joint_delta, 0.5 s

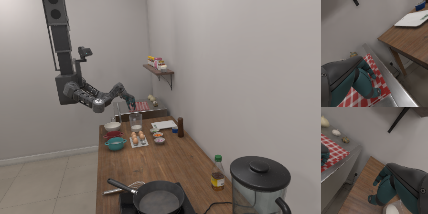R joints 61 43 -61 112 40 -88 61, 562 -154 184, -1 -1 -100, 100 -6 -1, 18, tips 15 24 125, 15 69 125, 6 44 74, -10 40 66. L joints 40 20 -49 97 18 -81 43, 587 62 76, -1 0 -100, -99 10 1, 17, tips 15 -24 125, 15 -69 126, 6 -43 74, -10 -41 66. Torso joints 338. Base. Camera 393 -2345 827, 20 93 -30, 97 -23 -5

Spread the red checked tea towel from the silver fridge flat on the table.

R500500500500500500500499t500501500i500500499m500500500r500500500 L495499497494495510502499t500500500i500500500m500500499r500500500 B500500500
